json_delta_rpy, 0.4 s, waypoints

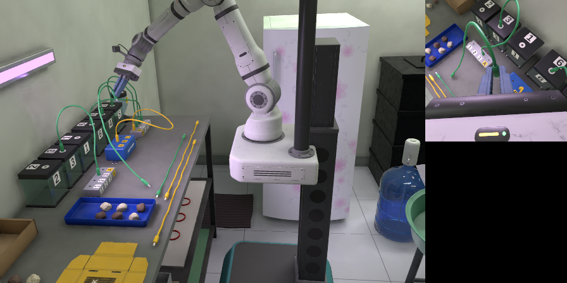R 627 5 1100, 40 54 -74, 81 -59 0, 11. Base. Camera 7 1367 1518, 17 -90 -41, -99 -16 -5

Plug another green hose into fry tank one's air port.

{"arm": {"position": {"x": 141.3, "y": 34.5, "z": -88.0}, "rotation": {"roll": 11.7, "pitch": -8.6, "yaw": -14.4}, "grip": 0.00}, "base": {"forward": 0.1, "left": 0.0, "turn_left": 0.0}}
